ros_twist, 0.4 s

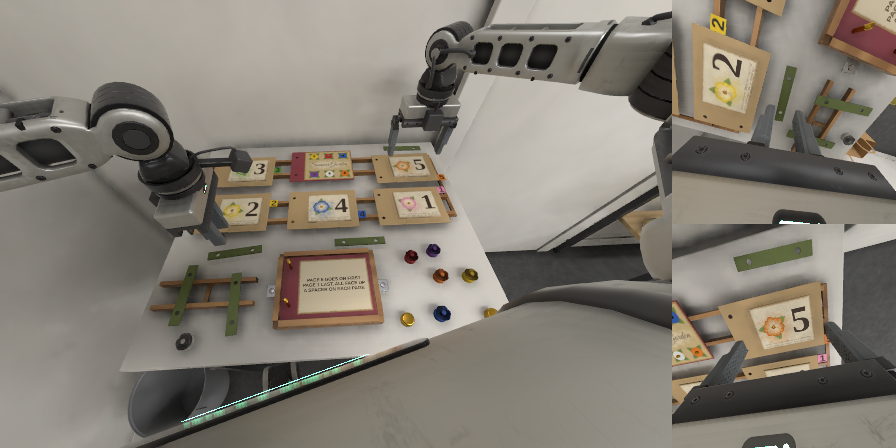R 504 -348 852, 0 0 -100, -23 -97 0, 110. L 384 116 862, 0 0 -100, -99 13 0, 26. Base. Head -17 55. Camera 109 -21 1202, 55 -17 -82, -29 -96 0

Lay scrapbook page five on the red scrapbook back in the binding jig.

right_twist: {linear: {x: 0.000, y: 0.000, z: -0.095}, angular: {x: 0.00, y: 0.00, z: 0.00}}
right_gripper: {position: 0.110}
left_twist: {linear: {x: 0.000, y: 0.000, z: 0.000}, angular: {x: 0.00, y: 0.00, z: 0.00}}
left_gripper: {position: 0.026}
cmd_vel: {linear: {x: 0.000, y: 0.000}, angular: {z: 0.000}}
head: {pan: 0.00, tilt: 0.00}
